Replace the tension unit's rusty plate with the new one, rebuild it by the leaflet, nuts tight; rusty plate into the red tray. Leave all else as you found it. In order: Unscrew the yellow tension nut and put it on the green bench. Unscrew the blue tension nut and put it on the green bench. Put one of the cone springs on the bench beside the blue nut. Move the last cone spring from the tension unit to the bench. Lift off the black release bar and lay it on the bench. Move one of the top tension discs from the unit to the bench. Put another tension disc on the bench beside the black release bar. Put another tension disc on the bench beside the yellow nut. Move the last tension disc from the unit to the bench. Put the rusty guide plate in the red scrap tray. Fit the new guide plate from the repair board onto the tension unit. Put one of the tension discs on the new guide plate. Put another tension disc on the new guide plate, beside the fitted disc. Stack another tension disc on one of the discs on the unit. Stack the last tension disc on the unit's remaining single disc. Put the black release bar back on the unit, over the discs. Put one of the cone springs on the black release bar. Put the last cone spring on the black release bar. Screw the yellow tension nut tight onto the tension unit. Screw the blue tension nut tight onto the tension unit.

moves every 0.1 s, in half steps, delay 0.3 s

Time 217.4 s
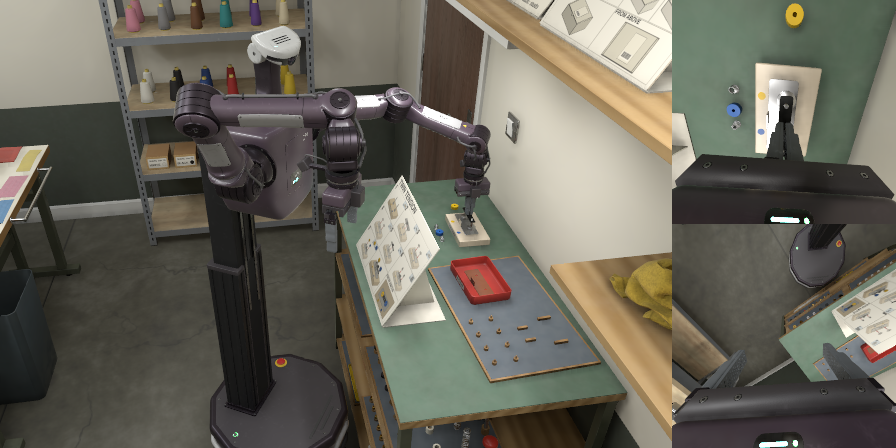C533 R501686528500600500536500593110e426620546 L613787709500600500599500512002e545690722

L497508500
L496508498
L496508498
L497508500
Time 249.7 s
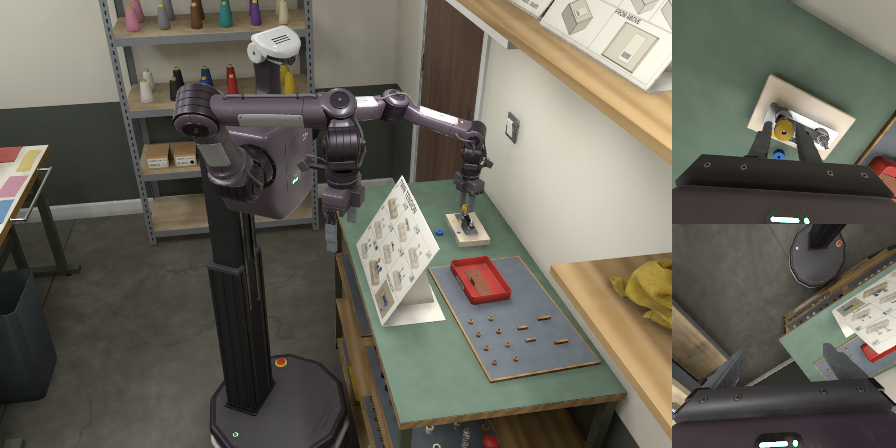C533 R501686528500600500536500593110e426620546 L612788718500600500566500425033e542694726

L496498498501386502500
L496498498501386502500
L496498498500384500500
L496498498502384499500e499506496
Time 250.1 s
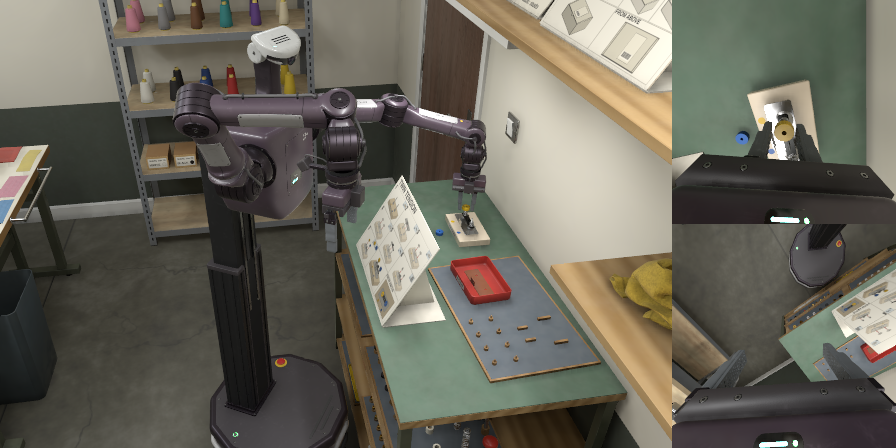C533 R501686528500600500536500593110e426620546 L612788718500600500600500493033e542696726

L494496499502386499500
L496496498500386500500
L496498498500384500500
L496498498500384500500
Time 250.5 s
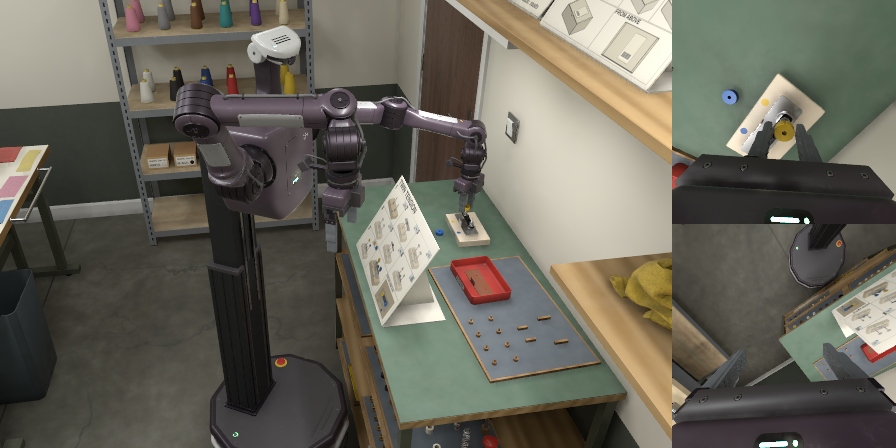C533 R501686528500600500536500593110e426620546 L612788718500600501569500572033e541698726

L496498501500384500500
L497498500500384500500
L496498498500392500488
L496496498500434497500
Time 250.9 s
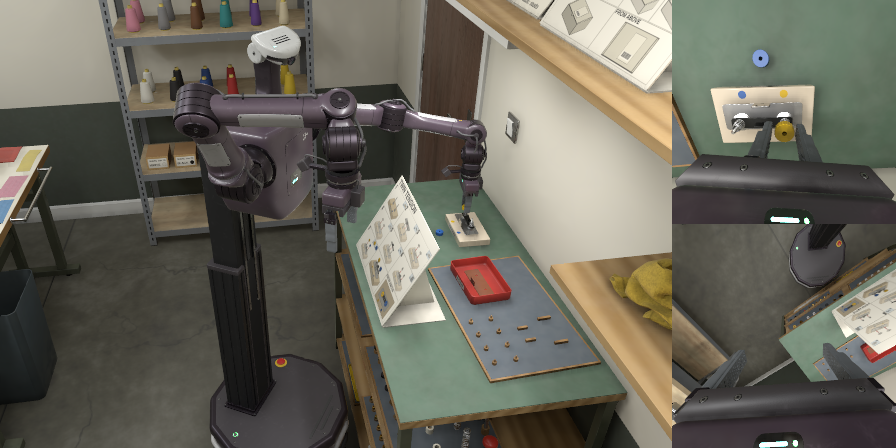C533 R501686528500600500536500593110e427620546 L612788718500600500477500597033e541701725

L494498499502478499500
L496498501500498500500
hold
L497496500500500500500
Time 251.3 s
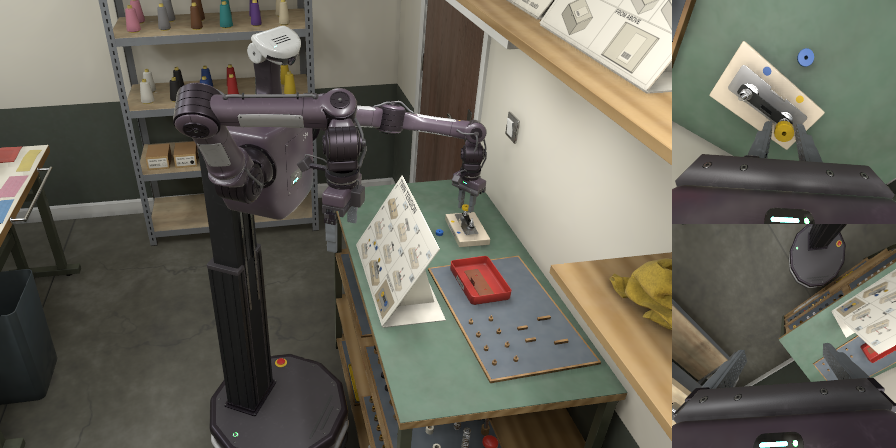C533 R501686528500600500536500593110e426620546 L612788718500600500432500573033e540703726

L497496500500508500500
L497496500500548500500
L497496500500592500500
L497496500500612500500
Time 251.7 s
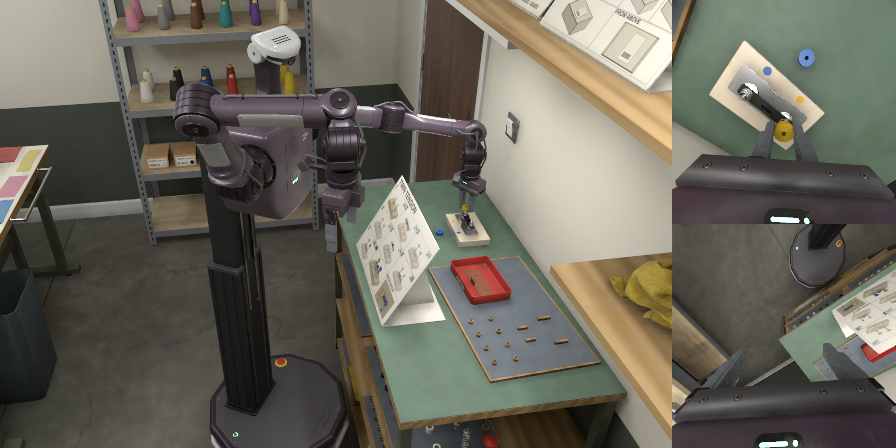C533 R501686528500600500536500593110e426620546 L612788718500600500434500575027e541703725

L497496500500616500500e505482496
L497496500500616500500
L496496498500616500500
L496496498500616500500
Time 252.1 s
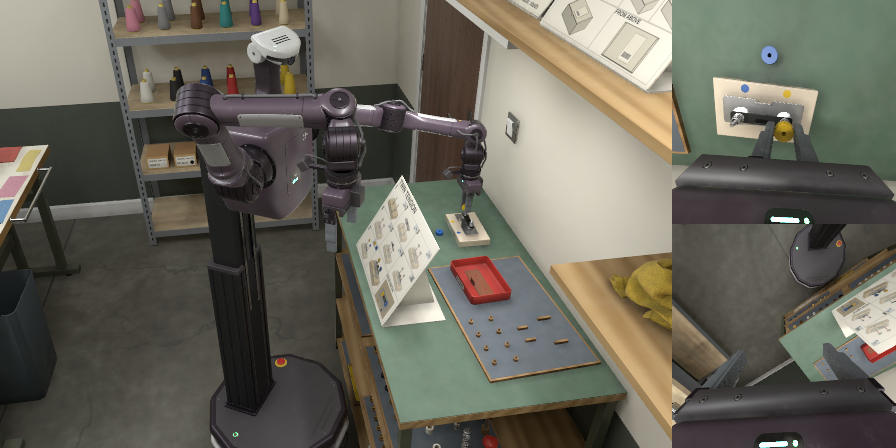C533 R501686528500600500536500593110e427620546 L612788718500600500506500600027e541700726

L497498497500616500500
L496498498500616500500
L496498498500614500500
L495498497498614501500
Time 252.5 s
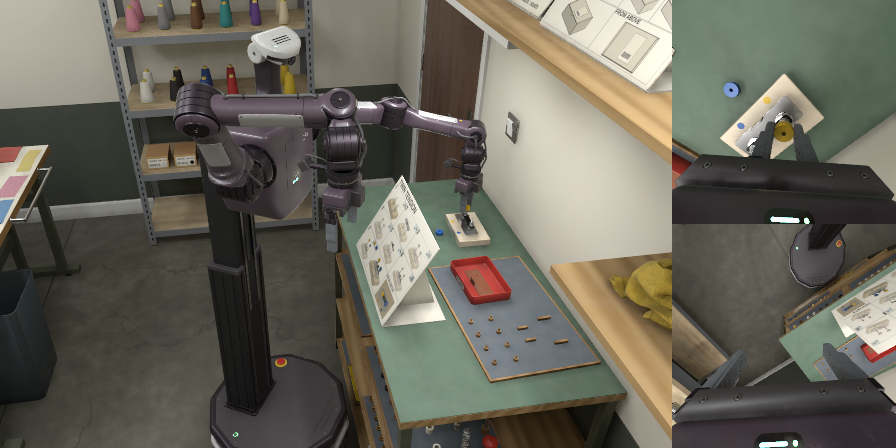C533 R501686528500600500536500593110e427620546 L612788718500600500574500567027e541699726

L495498497500616500500
L495498497500616500500
L495498497500616500500
L495498497500616500500e508482491
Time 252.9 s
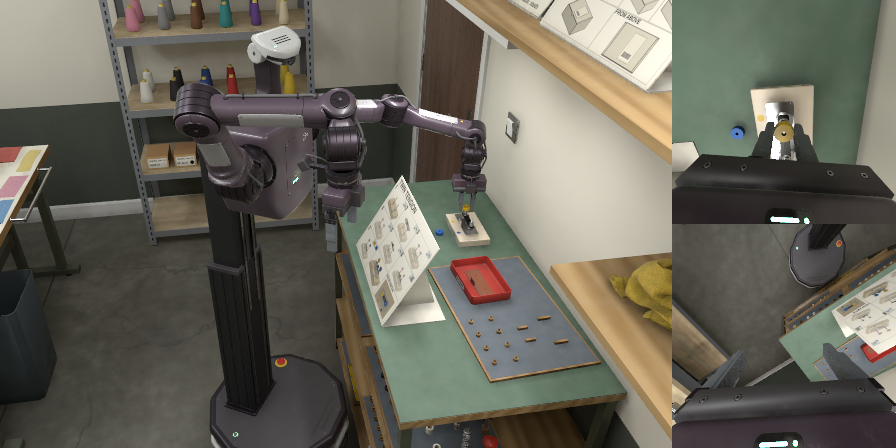C533 R501686528500600500536500593110e427620546 L612788718500600500597500475027e542696727

L493498498500616500500
L493498498501616502500
L493498498501616502500
L493498498501616502500
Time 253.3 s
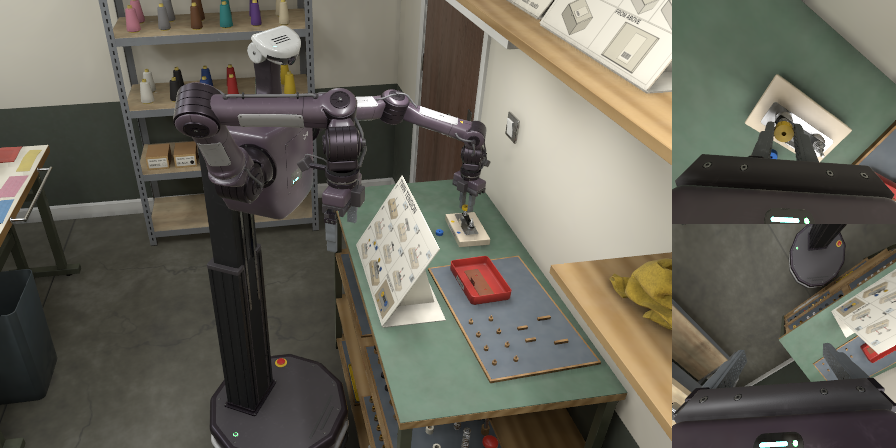C533 R501685528500600500536500593110e426620546 L612788718501600500552500414027e542693726

L493498498500616500500
L493498498500616500500
L493498498501614502500
L494498499501616502500
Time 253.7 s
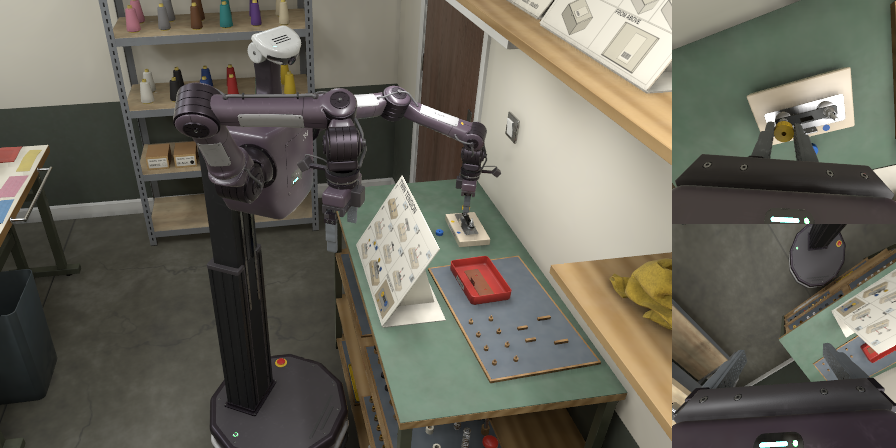C533 R501686528500600500536500593110e426620546 L612788718500600500466500406027e543690726

L494498499500608500510
L494498499500566500506
L494498499501522502500
hold
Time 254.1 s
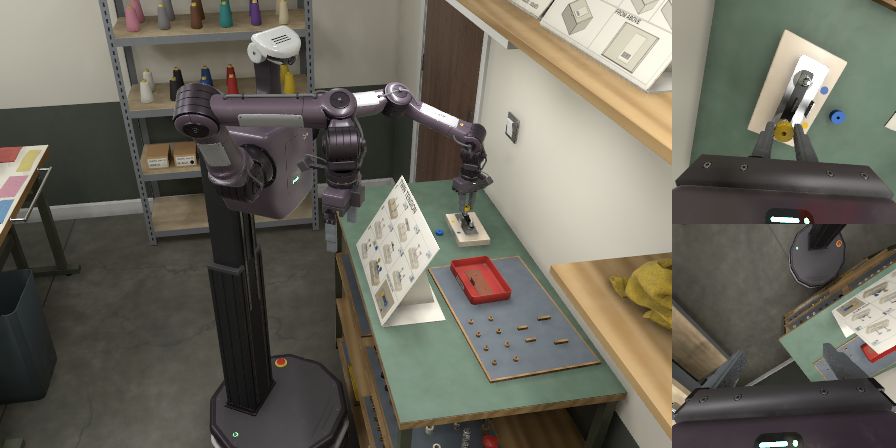C533 R501686528500600500536500593110e426620546 L612788718500600500403500475027e544686725

L496496501500500500500
L496498501
hold
hold
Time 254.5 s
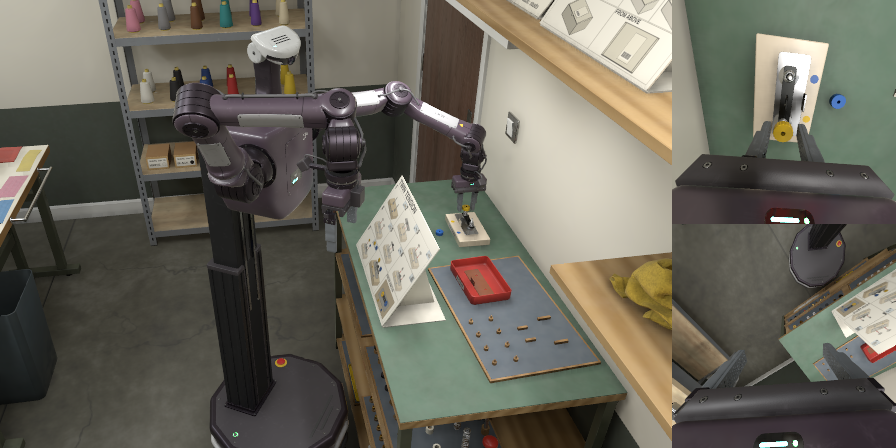C533 R501686528500600500536500593110e426620546 L611788718500600500401500485033e544686725

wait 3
L497498500500450500500
L497498500500402500500
L497498500500386500500
L497496500502384499500
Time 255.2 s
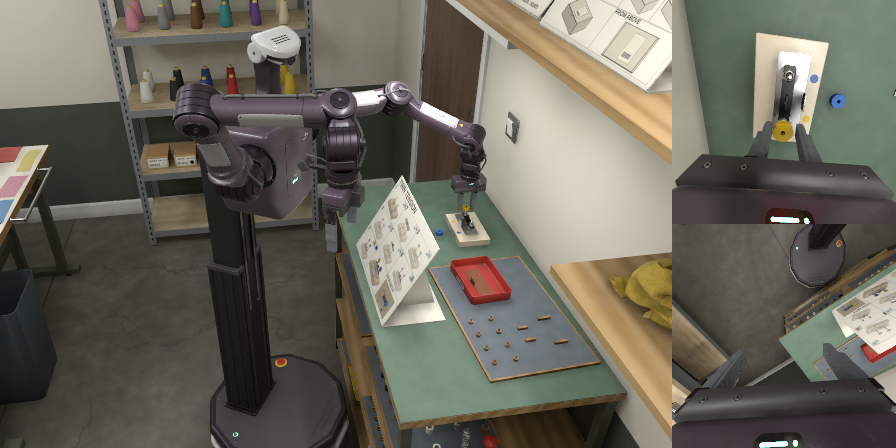C533 R501686528500600500536500593110e426620546 L612788718500600500402500480033e544686725

L496498501502384499500
L494498499500386500500
L496498498500386500500
L499498498500384500500e502510490
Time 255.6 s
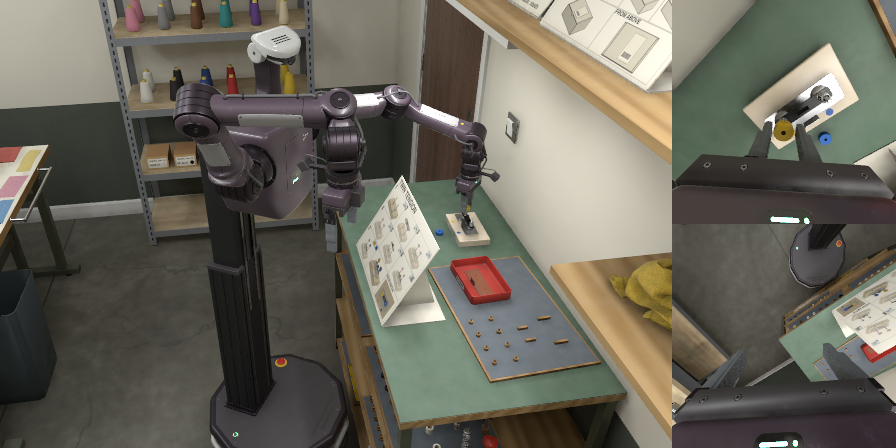C533 R501686528500600500536500593110e426620546 L612788718500600500463500407033e543690726

L496498498500384500500
L497496497502384499500
L497498500502384499500
L496498501500386500500
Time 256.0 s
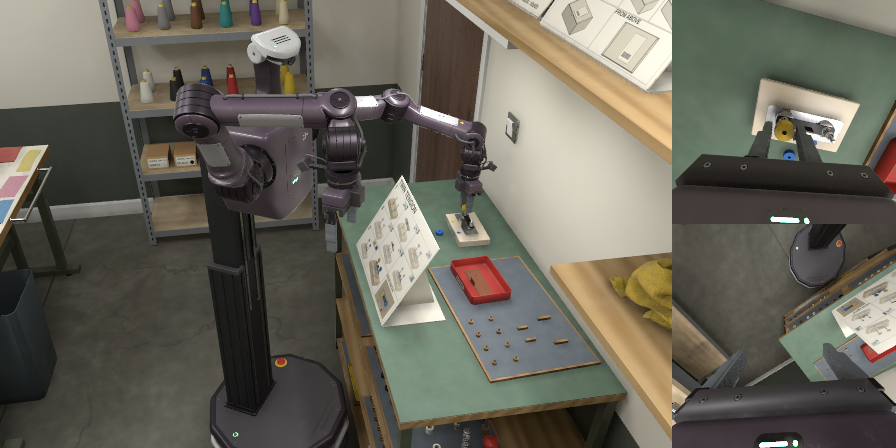C533 R501686528500600500536500593110e427620546 L612788718500600500538500407033e543692726

L496498501500386500500
L496498498500384500500
L496498498500384500500
L494498499500384500500
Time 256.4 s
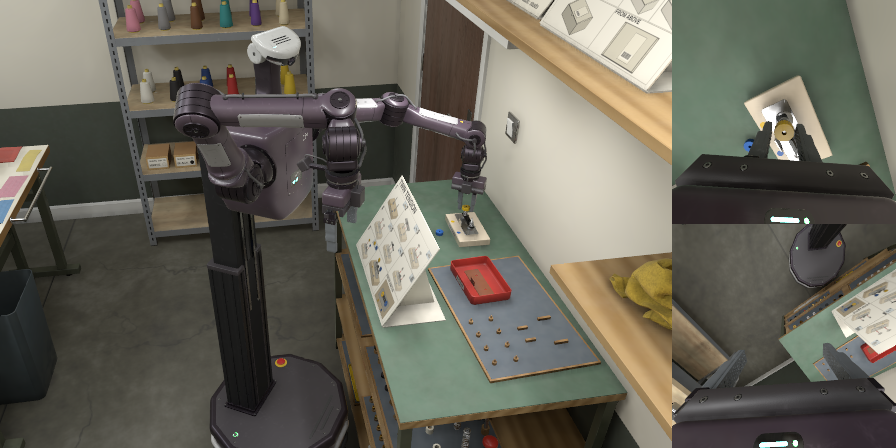C533 R501686528500600500536500593110e427620546 L612788718500600500598500481033e542696726

L496496498500386500500
L497496500500384500500
L496498498500384500500
L496498498500384500500
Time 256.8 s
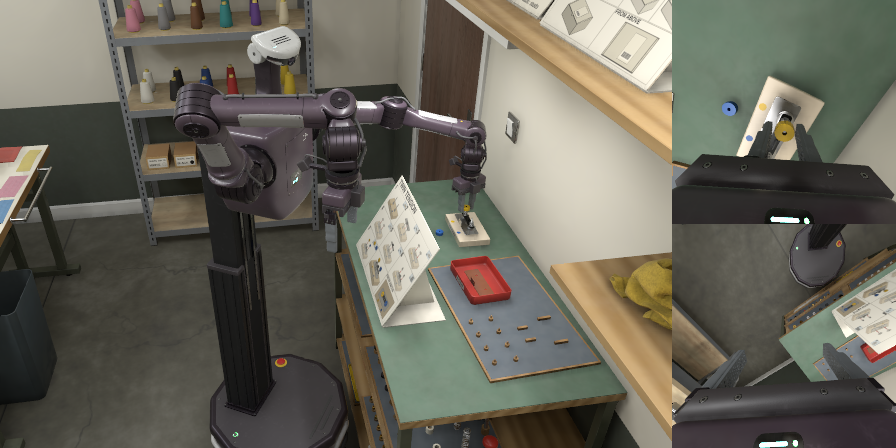C533 R501686528500600500536500593110e427620546 L612788718500600500583500555033e541698726

L496498498500386500500e502504490
L496498498500386500500
L497498500500384500500
L494498499500392500488
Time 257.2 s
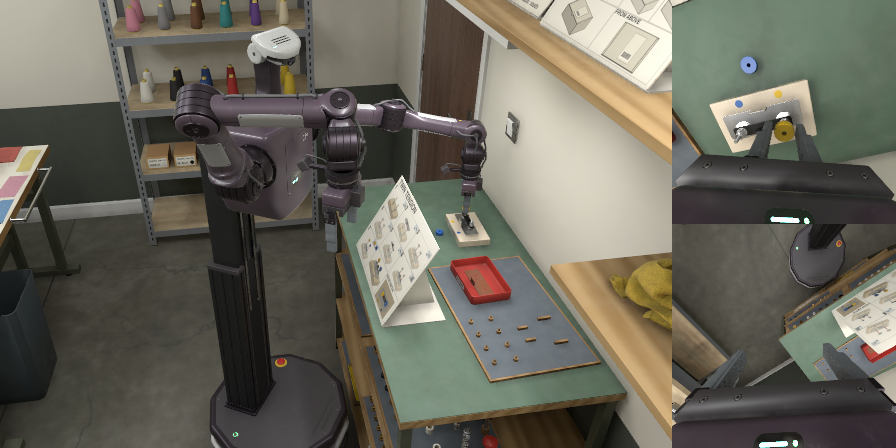C533 R501685528500600500536500593110e427620546 L612788718500600500499500600033e541701726

L496498498500434500500
L496498501500478500500
hold
hold
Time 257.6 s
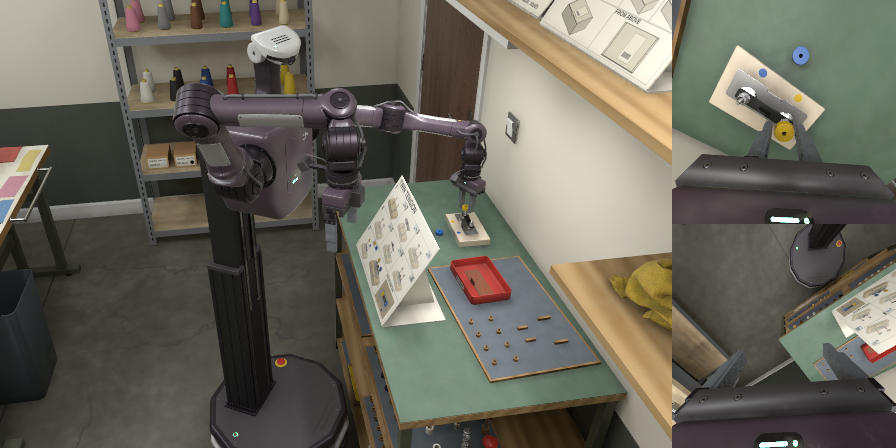C533 R501686528500600500536500593110e426620546 L612788718500600500435500576033e541702725

hold
L496496498502508499500
L496498498500548500500
L496498498500592500500
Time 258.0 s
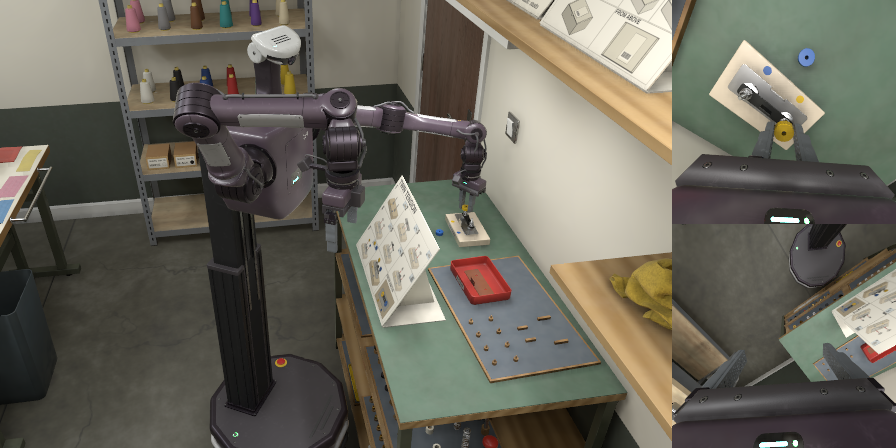C533 R501686528500600500536500593110e426620546 L612788718500600500432500573027e541703725

L496498498500612500500
L496498498500616500500
L496498498500616500500
L496498498500616500500
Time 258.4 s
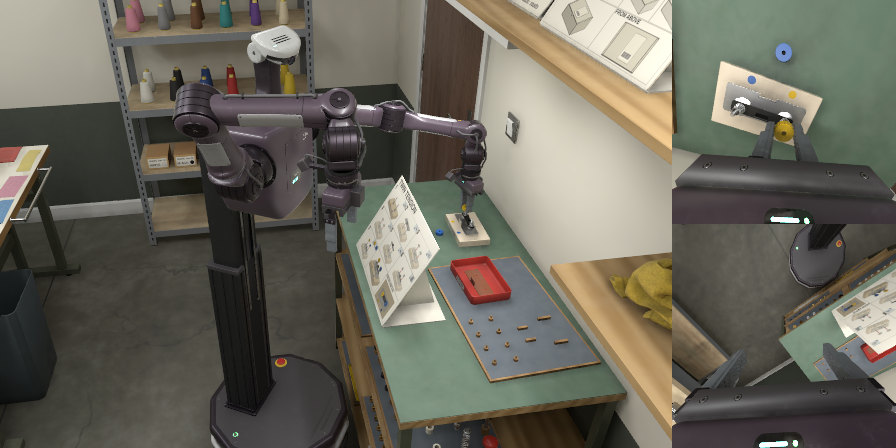C533 R501686528500600500536500593110e426620546 L612788718500600500473500596027e541702725

L496498498500616500500
L496498498500616500500e506484495
L496498498500616500500
L496498498500614500500
